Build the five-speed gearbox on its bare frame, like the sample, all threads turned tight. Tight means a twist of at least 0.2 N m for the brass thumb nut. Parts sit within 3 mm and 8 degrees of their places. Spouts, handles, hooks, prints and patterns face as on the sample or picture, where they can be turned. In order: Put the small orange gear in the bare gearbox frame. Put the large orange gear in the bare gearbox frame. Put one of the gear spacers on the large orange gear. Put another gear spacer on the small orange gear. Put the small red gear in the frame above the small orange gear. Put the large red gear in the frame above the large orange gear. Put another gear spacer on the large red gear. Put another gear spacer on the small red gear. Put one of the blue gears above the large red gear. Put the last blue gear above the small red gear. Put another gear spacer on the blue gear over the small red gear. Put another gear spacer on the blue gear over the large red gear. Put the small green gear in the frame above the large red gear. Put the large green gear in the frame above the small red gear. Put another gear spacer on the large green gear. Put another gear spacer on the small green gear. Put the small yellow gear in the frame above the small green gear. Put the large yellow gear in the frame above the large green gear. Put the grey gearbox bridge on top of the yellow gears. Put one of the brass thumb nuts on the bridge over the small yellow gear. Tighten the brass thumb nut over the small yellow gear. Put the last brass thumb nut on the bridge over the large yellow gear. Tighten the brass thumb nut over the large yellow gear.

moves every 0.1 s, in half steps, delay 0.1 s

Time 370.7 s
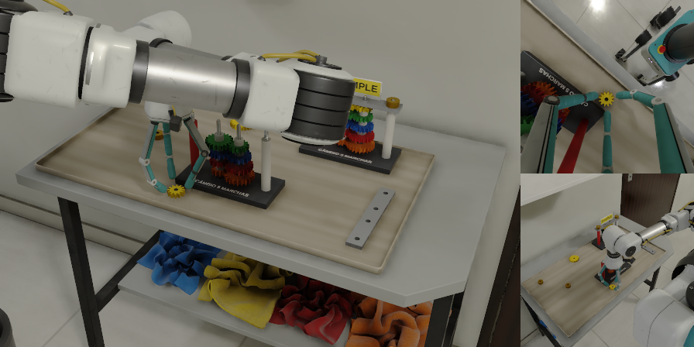C533 R458673510500600500403500525040t500473700i523513699m477513699e514593437

hold
hold
R498498499
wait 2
R498502499
R498506499
R498508499
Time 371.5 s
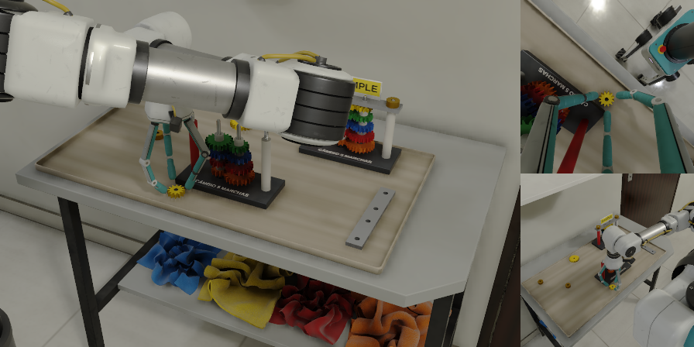C533 R458673510500600500403500525040t500473700i523513699m477513699e514593438

R498510499
R498510499
R496512499
R496512501
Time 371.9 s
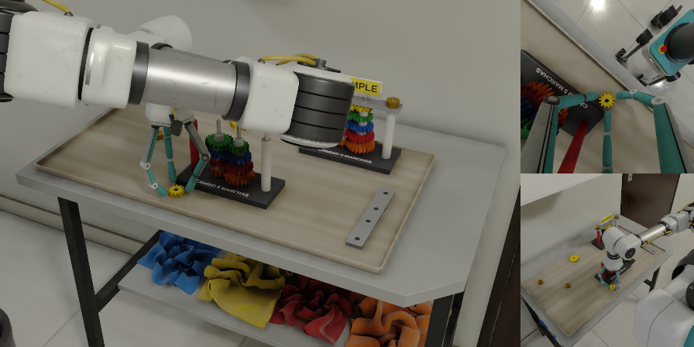C533 R458675510500600500403500525040t500473700i523513699m477513699e514594437

R497510501m499500500
R498506499
R498502499
Rm498499501
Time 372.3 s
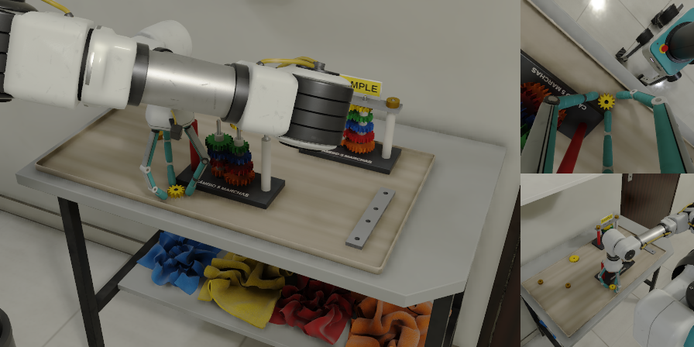C533 R458677510500600500403500525040t500473700i523513699m478514699e513595437

hold
Rm498498500
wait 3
R500500500m498498500
hold
hold
Rt500505500i496498500m503497500
hold
Rt500505500i496498500m503497500
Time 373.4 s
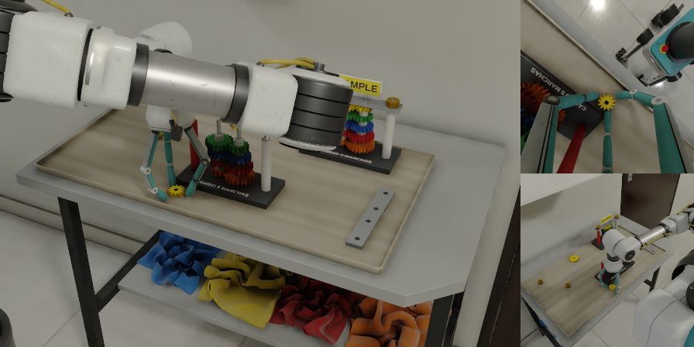C533 R458678510500600500403500525039t500474700i522513699m478514699e513595437

Rt500505500i496498500m503496500
Rt500505500i496498500m503496500
Rt500501500i501500500m504496500
Ri501500500m504496500
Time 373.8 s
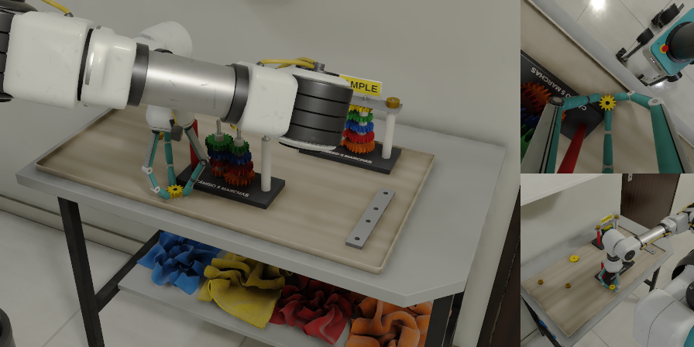C533 R458678510500600500403500525030t500480700i518511700m481513700e513595437

Rm504496500
Rt500504499i496498499m502497499
Rt500508498i490495497m507494497
Rt500512496i485492495m512491495
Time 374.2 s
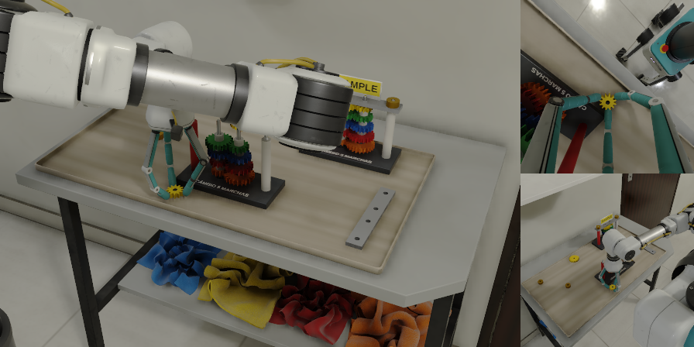C533 R458677510500600500403500525029t500480700i519511700m483512700e513595437

Ri486491495m513491495
hold
hold
hold
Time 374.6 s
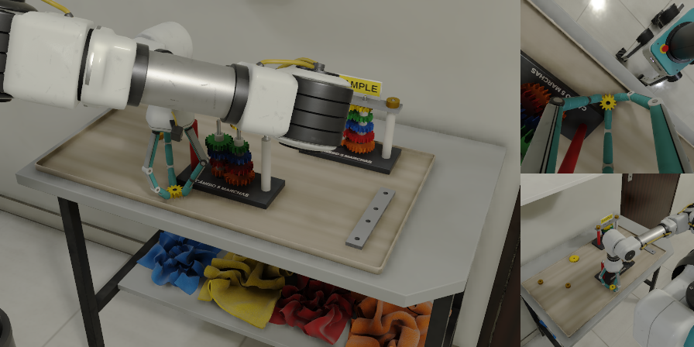C533 R458678510500600500403500525025t500483699i517511699m484511699e513595437

hold
Rt500506498i491494497m508494497
hold
R498490499
R498478499
R500454500501498498500e506472500
R503424499501494498500
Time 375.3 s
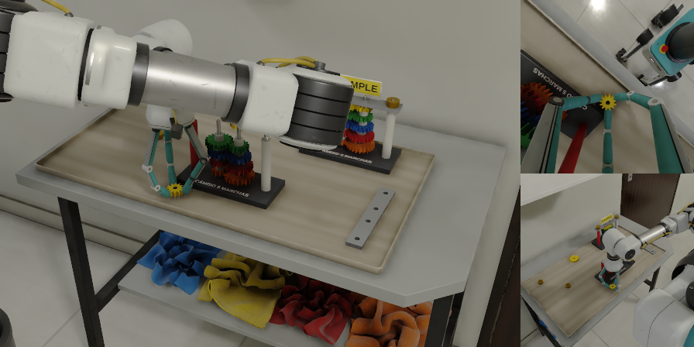C533 R458676510500600500403500525026t500482699i517510699m484511699e513594437

R511396499500488500500
R520378496498486499500
R533368496498484499500
R544366496498482499500
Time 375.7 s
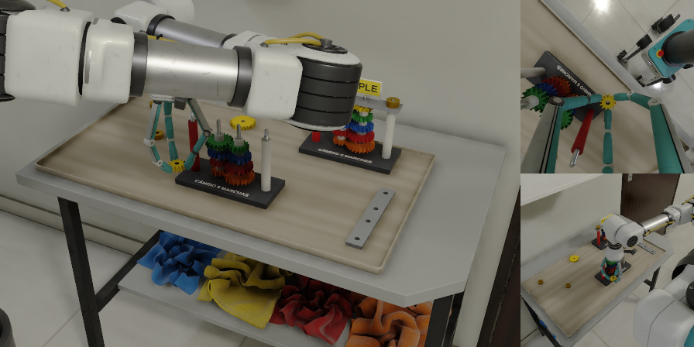C533 R461660510500600500402500519026t500482699i517510699m484511699e515586437

R559370499500482500500
R572378506500482500500
R584400514500482500500e507448467
R593428523498482499500e505462474
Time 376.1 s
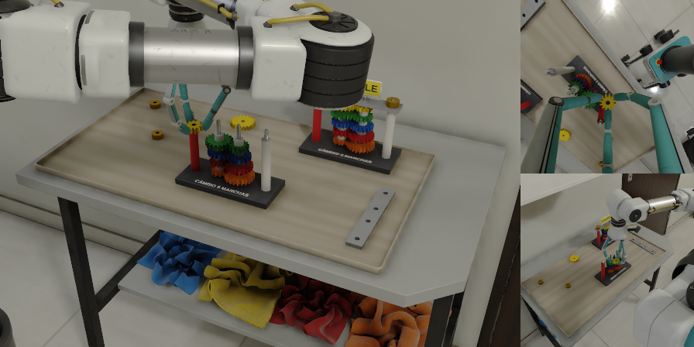C533 R471639510500600501400500509026t500482699i517510699m484511699e517576432

R593466525498484499500
R583502524498488499500
R562526517500490500500
R537534510
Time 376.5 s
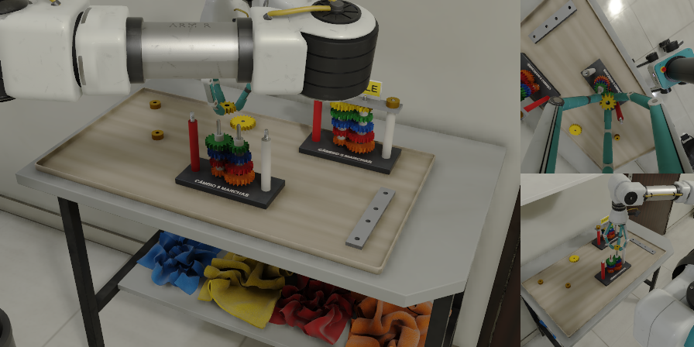C533 R486634514500600500400500501026t500482699i517510699m484511699e518571429

R518528504501494498500
R504518501
R498510499
hold
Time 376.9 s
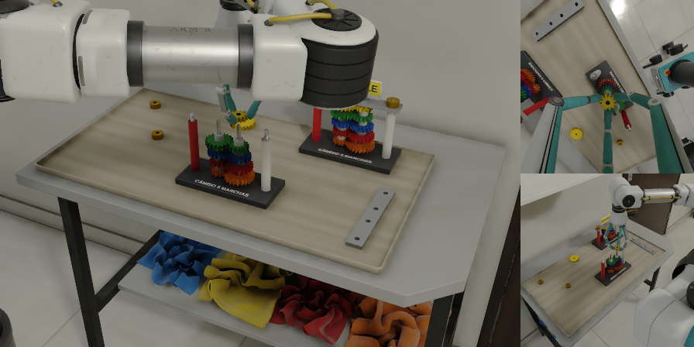C533 R490639515500600500400500498026t500482699i517510699m484511699e518573428

Rt500507499i491493497
hold
hold
hold
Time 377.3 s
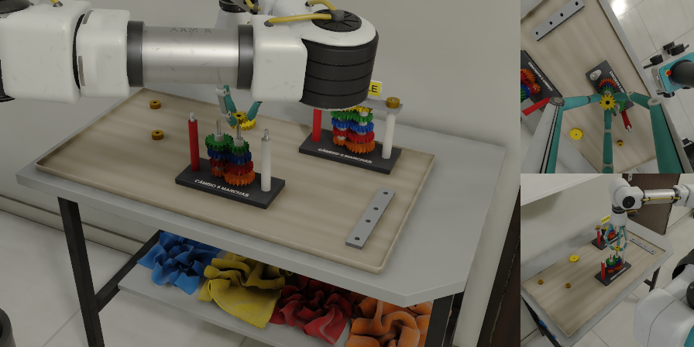C533 R490640515500600500400500497026t500482699i517510699m484511699e518574428

R498506499
R498512499
R498520499
R496522499
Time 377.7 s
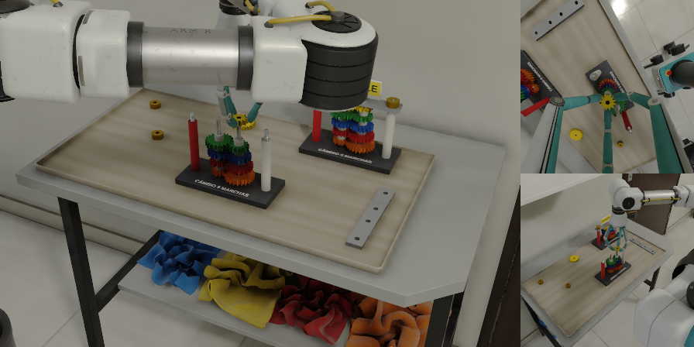C533 R490641515500600500400500497026t500482700i517510699m484511699e518574428

R496530499
R496536499
R498536499
R498528499i491494497m507495498
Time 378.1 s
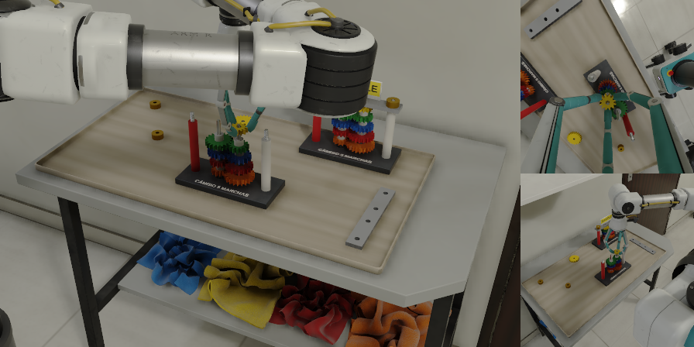C533 R490646515500600500400500497026t500482700i517510699m484511699e518576428

R498516499
hold
hold
hold
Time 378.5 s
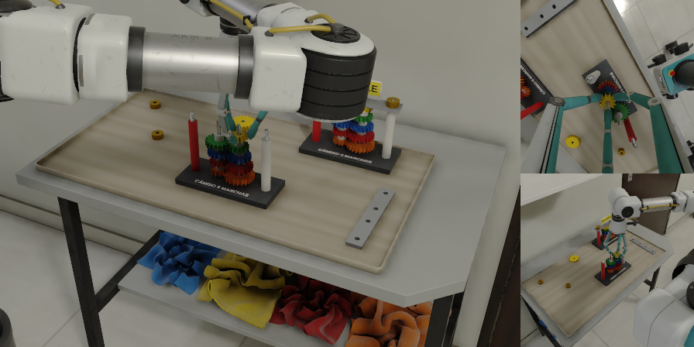C533 R490649515500600500400500497026t500482699i517510699m484511699e518578428

hold
Rt500506498i493495498m506496498
R498496499t500502499i498498499m502499499
R498484499t500499500i501500500m499500500
R498468499t500499500i501501500m499501500
R497438501t500498500i501501500m499501500
R497418503t500497500i502501500m498501500
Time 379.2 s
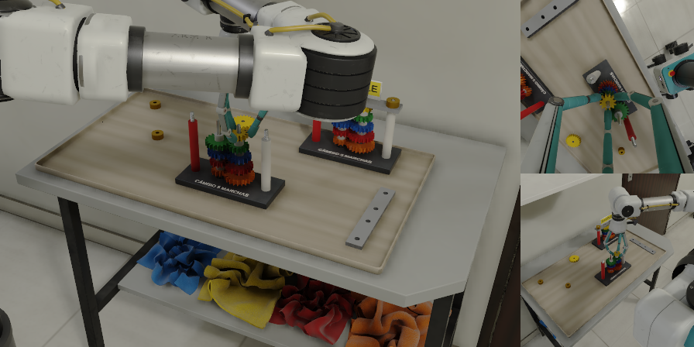C533 R490648515500600500400500497029t500480699i519511699m482512699e518577428

R503420516500498500500t500493500i505502500m495502500e502466513
R509440535500496500500t500489500i510505500m490504500
R515482562500494500500t500485500i513507500m486507500
R515520585500492500500t500486500i512507500m487507500
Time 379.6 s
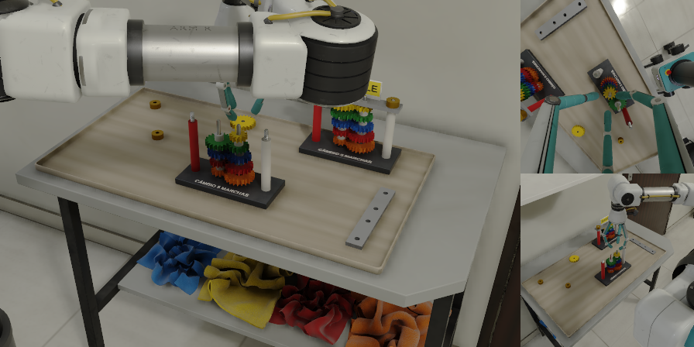C533 R491636517500600500400500497042t500472700i524514699m477514699e518572430

R507554602500492500500m492504500
R499576609500490500500i503502500
R489586613501490498500
R487590612501490498500
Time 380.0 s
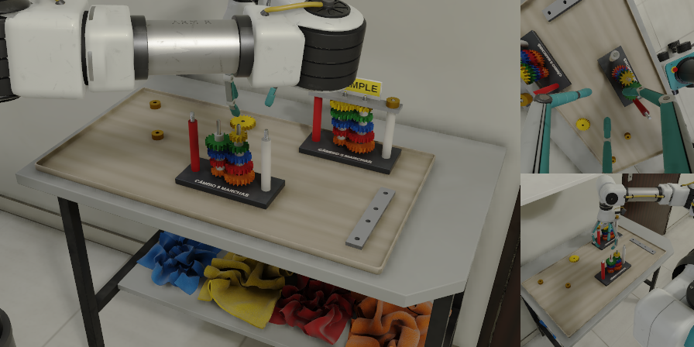C533 R493642532499600500400499492069t500459699i536520699m464521699e516576444

R482588614503490499500e459540602
R483584617503490499500e452536604
R482578621503490499500e444532608
R486570622503490499500
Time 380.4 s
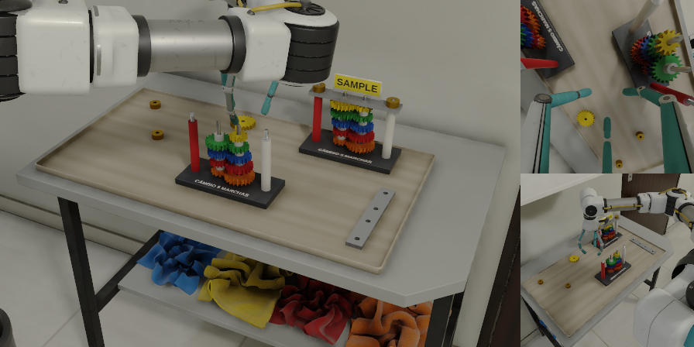C533 R491657551499600499401499486070t500459699i536521699m464521699e509582461

R490558615503490499500
R496544604503492499500
R498528580
R500518557503496499500
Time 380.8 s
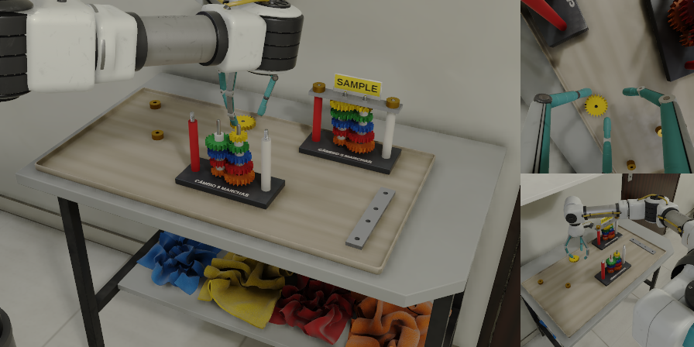C533 R489668570499600499402499481070t500459699i536521699m464521699e498587479

R501508534
R502504520
R501500511
hold
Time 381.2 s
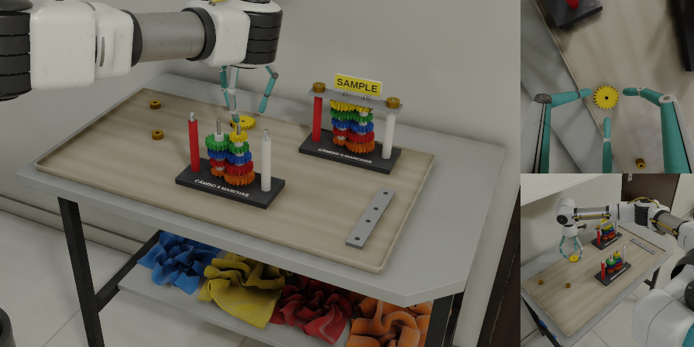C533 R490671578499600500402499479070t500459699i536521699m464521699e492588486

R497496501501500498500
hold
hold
hold
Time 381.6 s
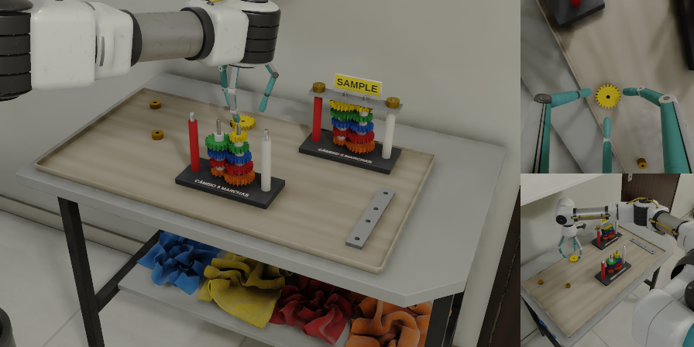C533 R490671579500600500402500479070t500459699i536521699m464521699e492588487

hold
R496506499
R497514497
R497528497
R497534497
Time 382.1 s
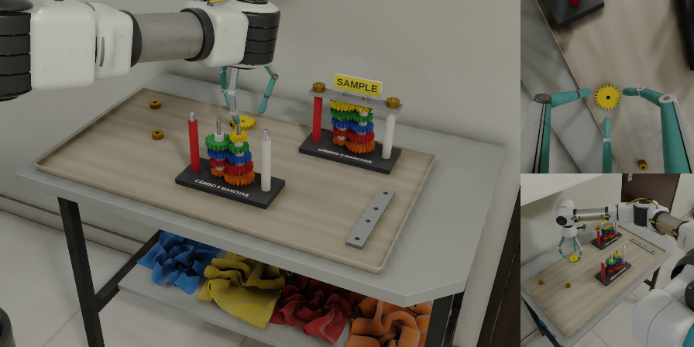C533 R490672579500600500402500479070t500459699i536521699m464521699e492588487

R496530499
R496522499
hold
R498504499
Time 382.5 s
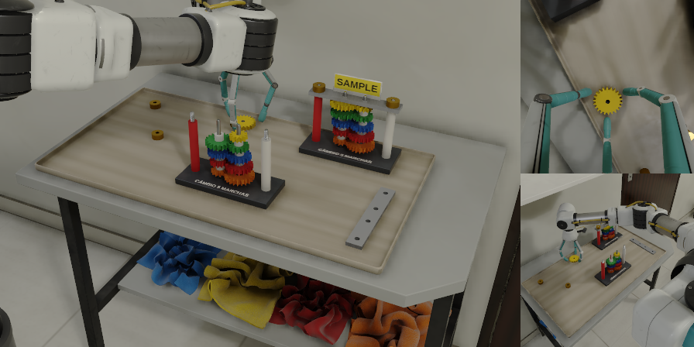C533 R490677579500600500402500479070t500459699i536521699m464521699e491591487

hold
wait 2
Rt500505500i496498500m504498500
R496496499
Rt500505500i496498500m504498500
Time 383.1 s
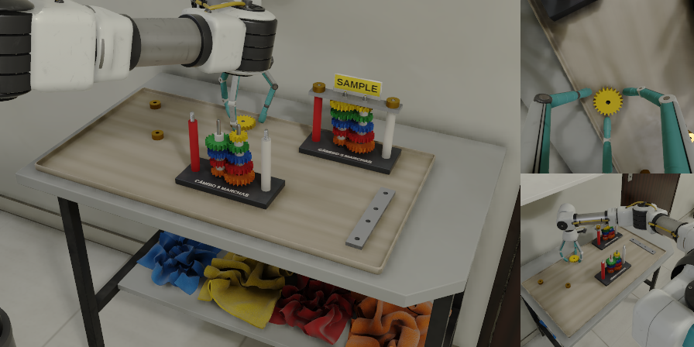C533 R490678579500600500402500479068t500460700i535520699m465520699e491591487

Rt500505500i496498500m504498500
R498496499t500505500i496497500m504498500
Rt500505500i496497500m504497500
Rt500501500i499499500m501499500
